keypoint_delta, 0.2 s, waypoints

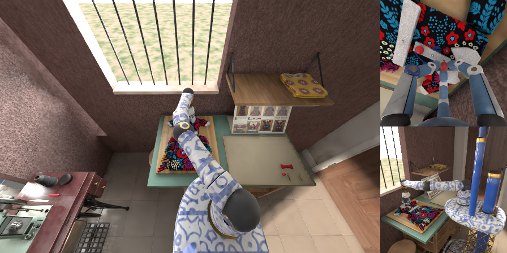R -12 746 652, 0 100 -1, -1 1 100, 15, tips 0 -15 146, 14 9 146, -12 7 145. Base. Head 0 52. Camera 830, 0 78 62, 100 0 0

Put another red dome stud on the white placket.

R501508500500501515500500486t500501499i498498499m502500500 B500500500 E501500
